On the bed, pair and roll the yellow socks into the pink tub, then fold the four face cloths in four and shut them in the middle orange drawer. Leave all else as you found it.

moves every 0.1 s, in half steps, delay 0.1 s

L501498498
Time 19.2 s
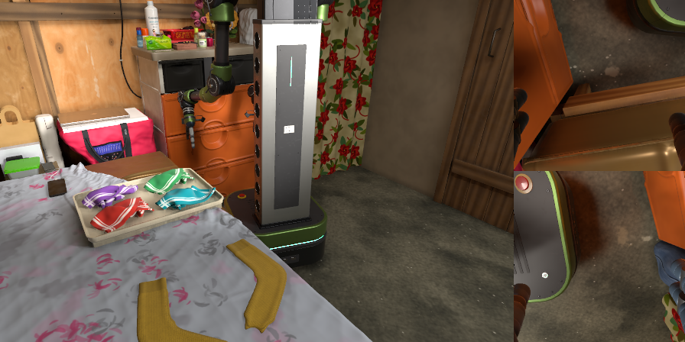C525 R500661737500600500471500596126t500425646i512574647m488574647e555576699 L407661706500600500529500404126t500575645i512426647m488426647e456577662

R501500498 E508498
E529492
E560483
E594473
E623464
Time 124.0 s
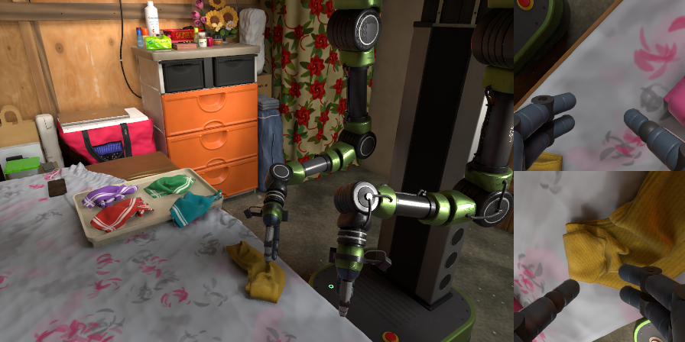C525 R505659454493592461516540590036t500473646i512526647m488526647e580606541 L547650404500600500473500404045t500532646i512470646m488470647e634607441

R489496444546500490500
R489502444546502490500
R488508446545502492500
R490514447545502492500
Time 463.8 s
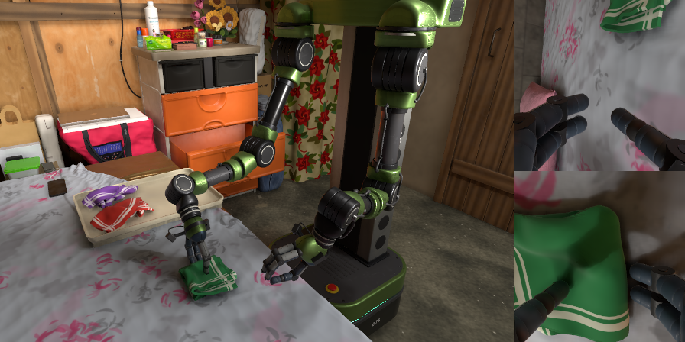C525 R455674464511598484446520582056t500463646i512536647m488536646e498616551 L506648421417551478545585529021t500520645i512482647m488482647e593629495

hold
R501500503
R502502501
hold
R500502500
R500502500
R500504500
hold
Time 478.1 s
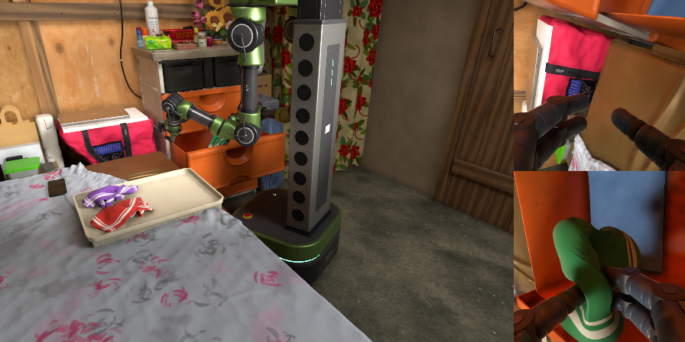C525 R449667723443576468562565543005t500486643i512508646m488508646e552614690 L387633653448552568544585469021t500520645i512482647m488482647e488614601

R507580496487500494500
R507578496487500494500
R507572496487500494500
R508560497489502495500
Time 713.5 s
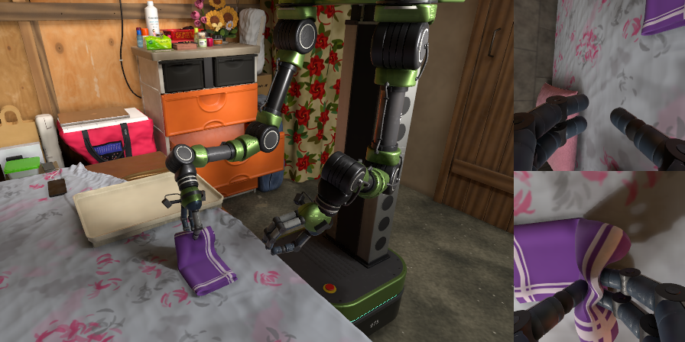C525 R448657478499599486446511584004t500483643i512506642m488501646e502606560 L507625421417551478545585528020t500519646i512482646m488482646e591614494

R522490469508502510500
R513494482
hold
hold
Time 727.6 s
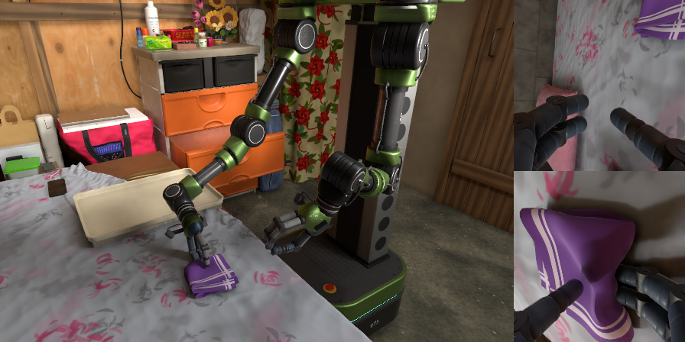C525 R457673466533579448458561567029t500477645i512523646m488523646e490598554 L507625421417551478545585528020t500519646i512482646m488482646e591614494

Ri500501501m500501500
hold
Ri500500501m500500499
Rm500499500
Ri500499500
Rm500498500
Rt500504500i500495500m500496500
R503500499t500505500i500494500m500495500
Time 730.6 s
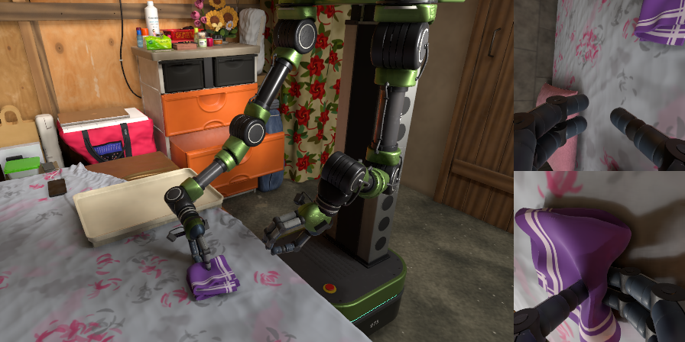C525 R458675464533578448458562566005t500486645i512508646m488507647e489597552 L507625421417551478545585528020t500519646i512482646m488482646e591614494

R508480498500504504500
R512466496499506506500
R515452495499506506500
R518442497498508508500
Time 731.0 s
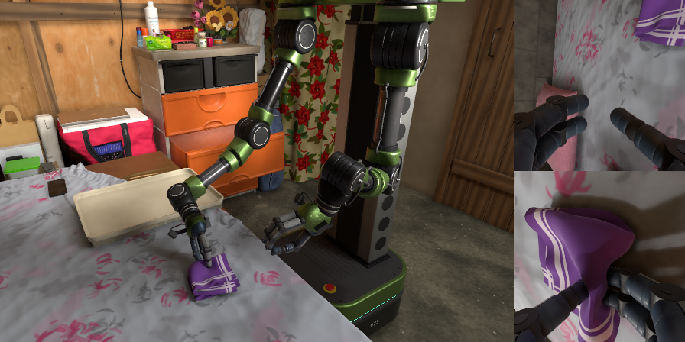C525 R460671463530579447458561567004t500486645i512508646m488507647e495602556 L507625421417551478545585528020t500519646i512482646m488482646e591614494

R518434502498510508500
R519432507496510510500
R517430510496510510500
R518430513496510510500
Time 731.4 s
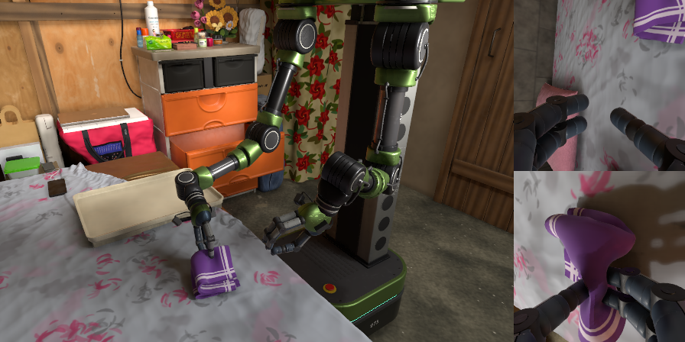C525 R462660464523580445459560569004t500486645i512508646m488507647e505607563 L507625421417551478545585528020t500519646i512482646m488482646e591614494

R516430517498510511500
R514432520499510509500
R510434525498510508500
R509436531498510508500
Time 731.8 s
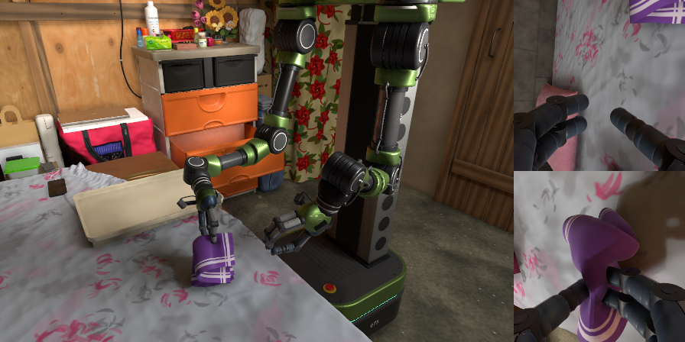C525 R464649466515581443460558571004t500486645i512508646m488507647e512611569 L507625421417551478545585528020t500519646i512482646m488482646e591614494

R508436533498510508500
R506438536498510508500
R506440539498510508500
R506444544499510509500
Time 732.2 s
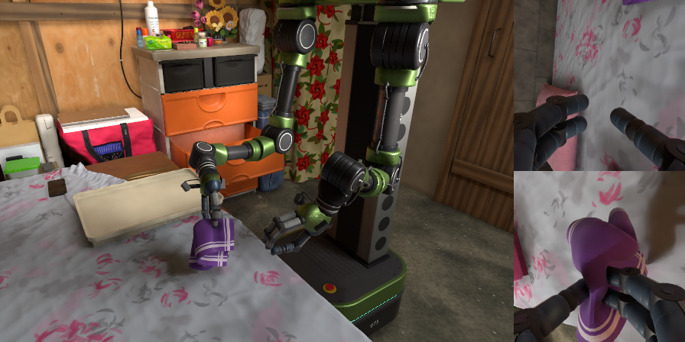C525 R465640472508581441461557572004t500486645i512508646m488507647e518613575 L507625421417551478545585528020t500519646i512482646m488482646e591614494

R507444546498510511500
R507450549498510511500
R507454554498510511500
R507460558498510511500
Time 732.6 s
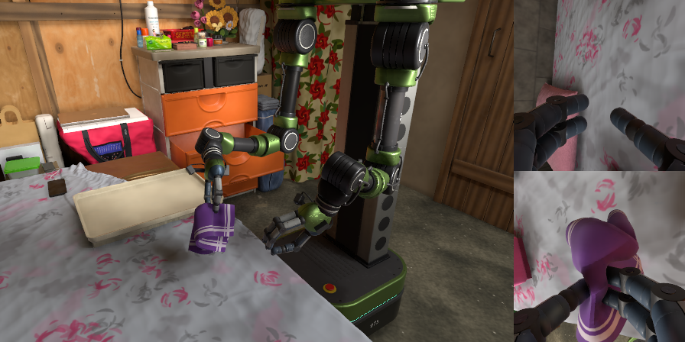C525 R466631480500580440462555574004t500486645i512509646m488507647e523614580 L507625421417551478545585528020t500519646i512482646m488482646e591614494

R507466561498512511500
R508472564498512511500
R507476565497512512500
R505478569498512511500
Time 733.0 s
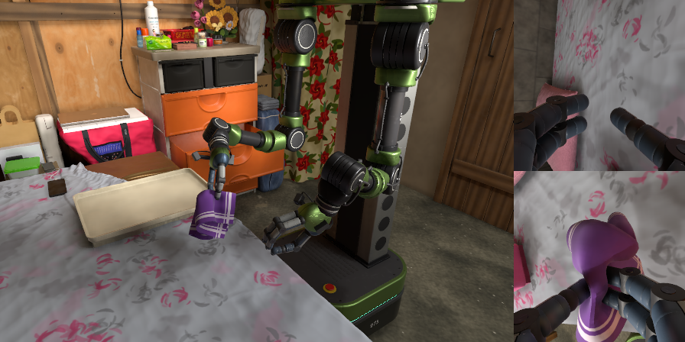C525 R466626490491579440463554576004t500486645i512509646m488507647e531614587 L507625421417551478545585528020t500519646i512482646m488482646e591614494

R505482569498510511500
R502484569498510511500
R502486569498510511500
R502488569499510509500
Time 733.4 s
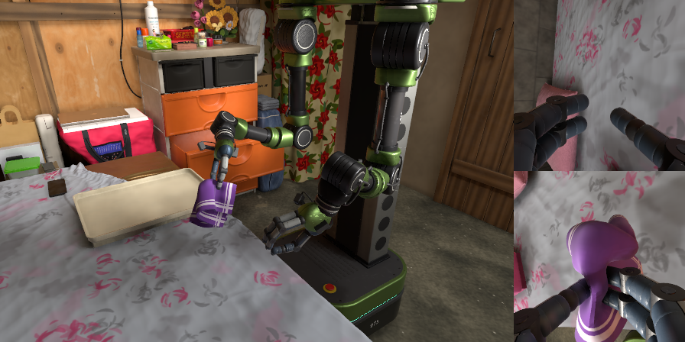C525 R466624501483578440465552577004t500486645i512509646m488507647e539614592 L507625421417551478545585528020t500519646i512482646m488482646e591614494

R502492569499510509500
R501494567499510509500
R502496562498508508500
R501496552499506506500
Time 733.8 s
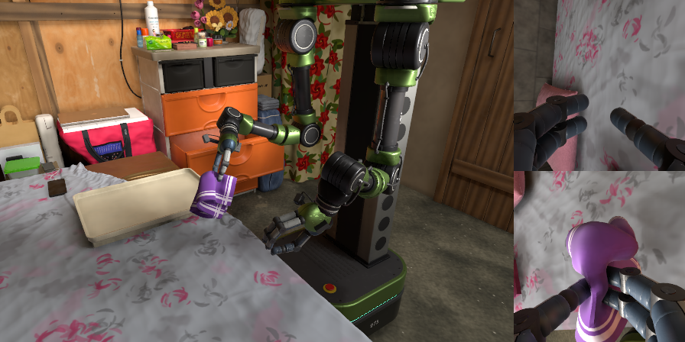C525 R466622511476576440466551579004t500486645i512509646m488507647e548613595 L507625421417551478545585528020t500519646i512482646m488482646e590614494

R501498540500506504500
R500498526
hold
hold
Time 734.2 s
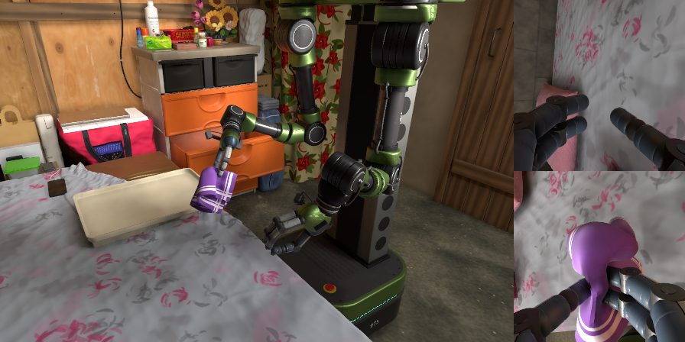C525 R466622517473576440467551580004t500486645i512509646m488507647e552612595 L507625421417551478545585528020t500519646i512482646m488482646e590614494

hold
hold
hold
hold
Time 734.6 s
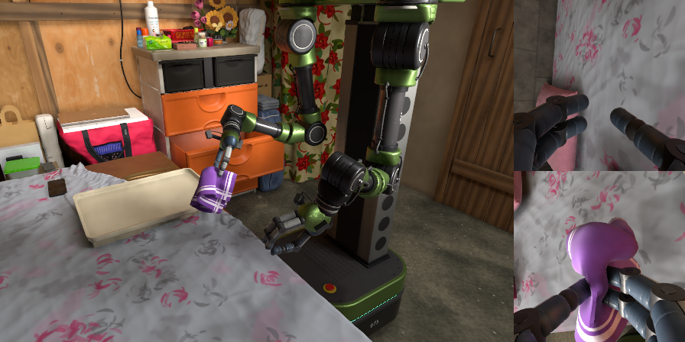C525 R466622517473576441467551580004t500486645i512509646m488507647e552612595 L507625421417551478545585528020t500519646i512482646m488482646e590614494

hold
hold
hold
hold
hold
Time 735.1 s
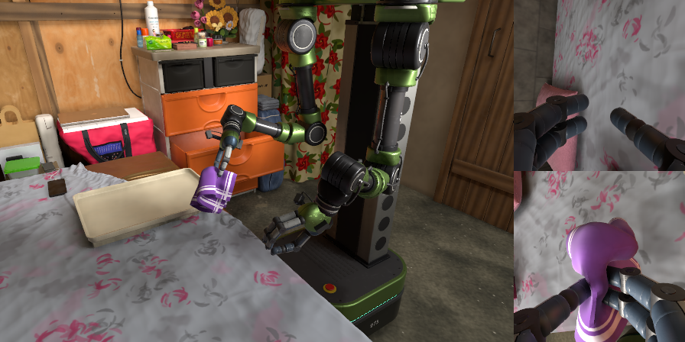C525 R466622517473576441467551580004t500486645i512509646m488507647e552612595 L507625421417551478545585528020t500519646i512482646m488482646e590614494

B500497496
B500491485
B500481470
B499472455
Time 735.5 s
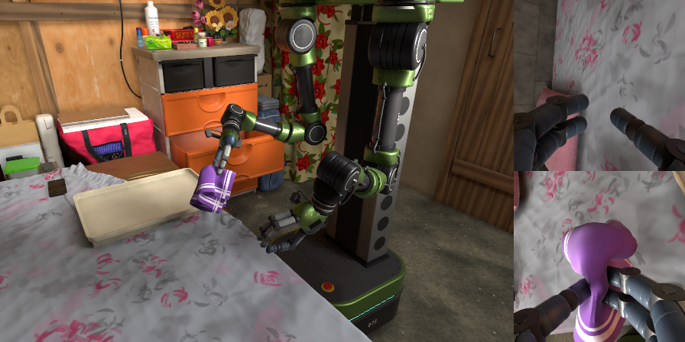C525 R463622524470576442471550581004t500486645i512509646m488507647e552612600 L500625427416551482546585527020t500519646i512482646m488482646e586614497

B498464443
B498459434
B498456429
B497454426
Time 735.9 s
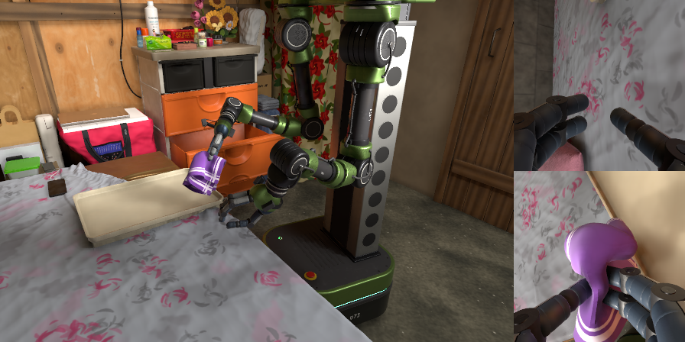C525 R452622561460576448486551585004t500487645i512509646m488507647e554612618 L470625459414551497550585517020t500519646i512482646m488482646e568614511

B497455427
B497458431
B498463439
B498469450
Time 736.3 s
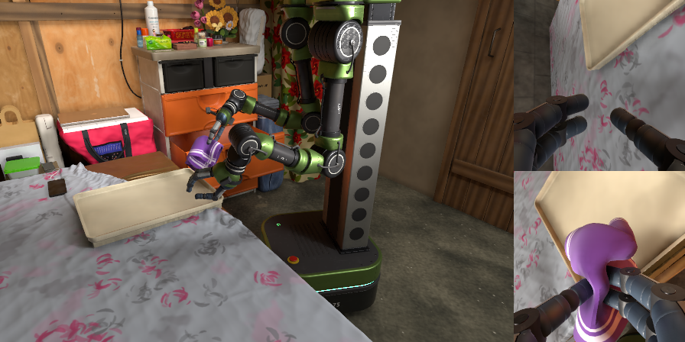C525 R449622603451576457503551586004t500487645i512509647m488507648e560612638 L446625499415551515553585507020t500519646i512482646m488482646e552614530

Rm500476487 B499477463
Rt500527485 B500487478
B501495490
B504496490
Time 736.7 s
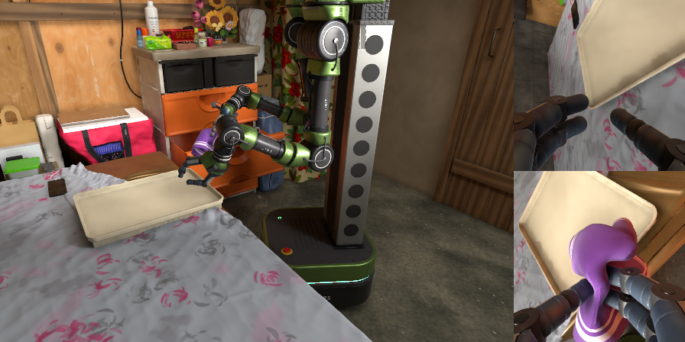C525 R450622618448576461510551585004t500487645i512509647m488507648e563612645 L439625515417551521553585503020t500519646i512482646m488482646e547614537

B510491478
B516485464
B521479452
B524474442
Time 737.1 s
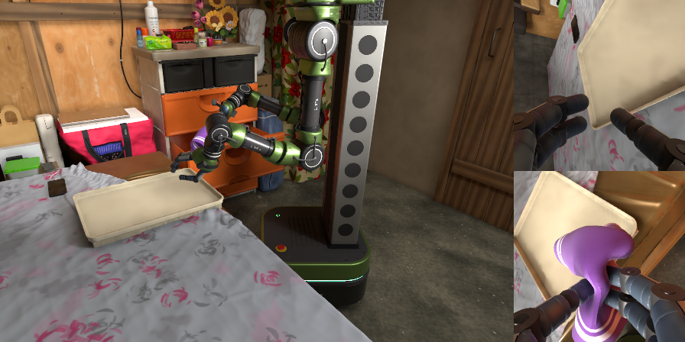C525 R446622634444576466518551584003t500488644i512509647m488508648e562612650 L426625532419551529553585498020t500519646i512482646m488482646e536614544

B527471433
B530468427
B531467423
B531466422
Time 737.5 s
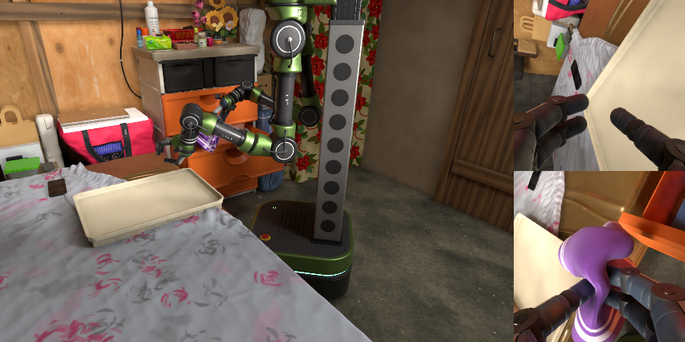C525 R445622670439576479535551579003t500488644i512509647m488508648e561612662 L403625575427551545551585487020t500519646i512482646m488482646e514614564

B531467424
B529469429
B526472435
B523476444
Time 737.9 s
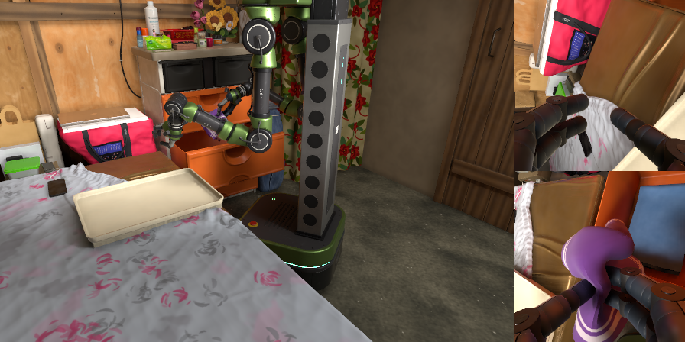C525 R451623707435576492551551569003t500488644i512509647m488508648e563612674 L391625622438551559548585476020t500519646i512482646m488482646e497614588

B519481455
B514487467
B508492481
hold
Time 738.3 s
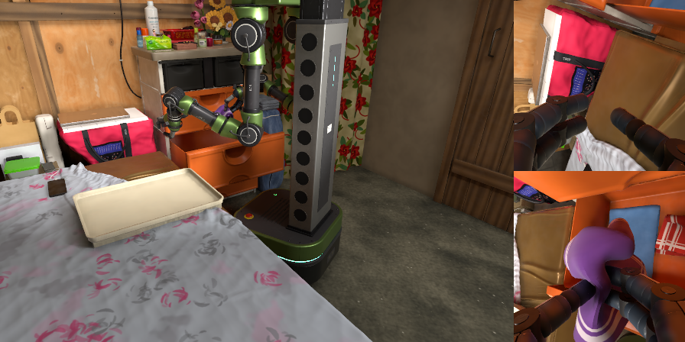C525 R457623724435576499558551564003t500489644i512509647m488508648e565612680 L388625646445551565545585471020t500519646i512482646m488482646e490614601

hold
hold
hold
hold
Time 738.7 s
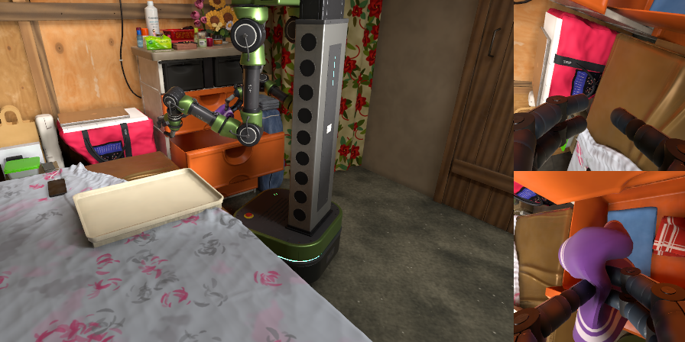C525 R457622724435576499558551564003t500489644i512509647m488508648e565612680 L388625646445551566545585472020t500519646i512482646m488482646e490614601

hold
hold
hold
hold
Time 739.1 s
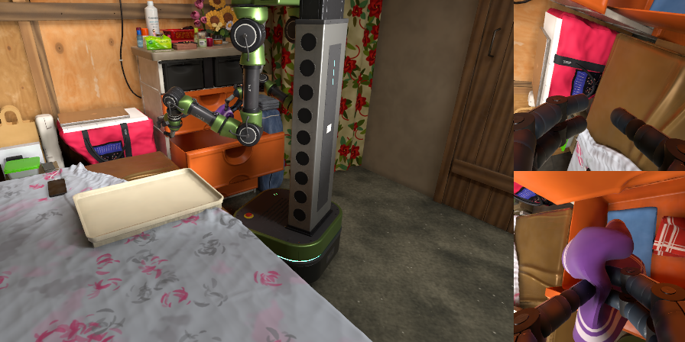C525 R457622724435576499558551564003t500489644i512509647m488508648e565612680 L388625646445551566545585472020t500519646i512482646m488482646e490614602

hold
hold
hold
hold
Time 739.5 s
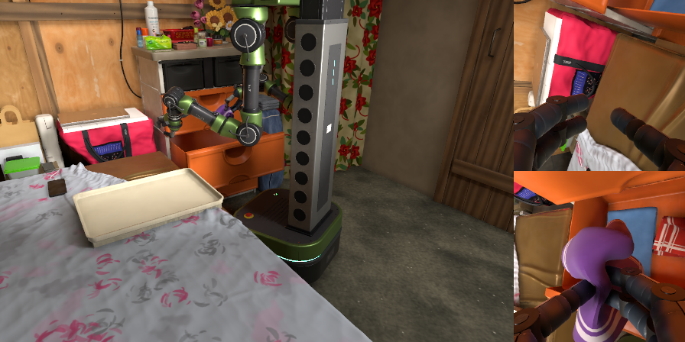C525 R457622724435576499558551564003t500489644i512509647m488508648e565612680 L388625646445551566545585472020t500519646i512482646m488482646e490614601

hold
hold
hold
hold
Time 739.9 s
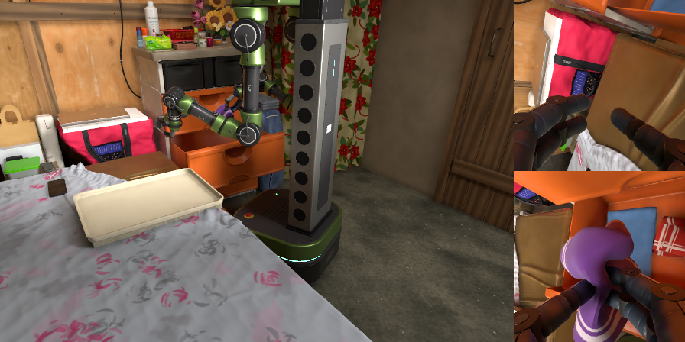C525 R457622724435576499558551564003t500489644i512509647m488508648e565612680 L388625646445551566545585472020t500519646i512482646m488482646e490614602

hold
hold
hold
hold
